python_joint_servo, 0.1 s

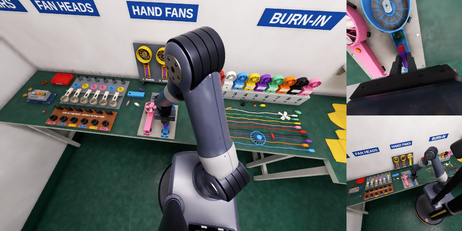R joints -41 43 106 0 32 41, 344 244 51, 0 -1 -100, 0 -100 1, 17. Torso joints 535. Base. Camera 7 162 743, 49 6 -87, 11 -99 0
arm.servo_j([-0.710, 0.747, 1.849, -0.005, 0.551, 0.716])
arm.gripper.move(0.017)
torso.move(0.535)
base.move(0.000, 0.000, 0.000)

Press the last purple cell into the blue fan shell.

arm.servo_j([-0.708, 0.762, 1.847, -0.004, 0.537, 0.714])
arm.gripper.move(0.012)
